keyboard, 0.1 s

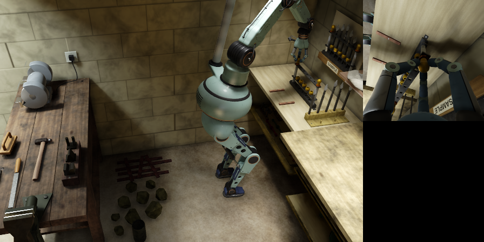R 778 1066 2017, 3 100 -1, 98 -3 19, 20, tips 0 -17 146, 16 9 145, -16 9 146. Base. Camera 1963, 0 62 79, 100 0 0

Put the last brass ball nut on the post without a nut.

> e6 x14
